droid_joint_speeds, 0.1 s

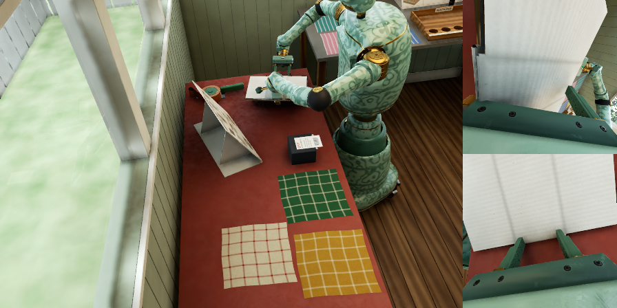R joints 36 74 -59 101 146 -51 -80, 408 -271 18, 16 80 -58, 98 -18 1, 64. L joints 99 39 -103 103 136 -53 51, 458 37 148, -12 -67 -73, -11 -72 69, 110. Torso joints 293. Base. Camera 606 1687 1353, 6 -72 -70, -99 3 -11

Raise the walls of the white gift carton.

[0.00, 0.00, 0.00, -0.01, 0.01, -0.01, 0.00, 0.42, 0.05, -0.05, 0.01, 0.01, 0.00, 0.00, 0.08, 0.00, 0.000, 0.000, 0.000, 0.00]
